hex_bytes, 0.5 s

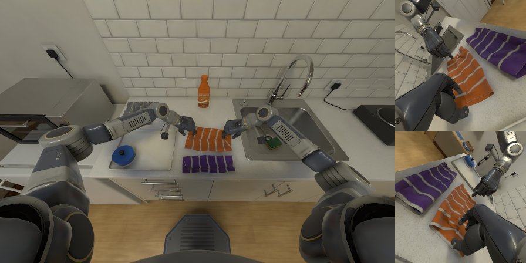R 174 586 423, 0 98 22, -100 0 0, 21, tips 15 22 124, 15 72 125, 6 43 74, -10 40 66, -22 39 60. L -49 586 445, 0 97 22, -100 0 1, 20, tips 15 -22 124, 15 -72 125, 7 -43 74, -10 -40 66, -21 -39 60. Base. Head 0 52. Camera 1539, 0 79 62, 100 0 0

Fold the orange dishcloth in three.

79C7E176D8017AB801C808008008008008008008008008008008008008008008007A380B76E7FC7B8802CAD800800800800800800800800800800800800800800800800800800800800
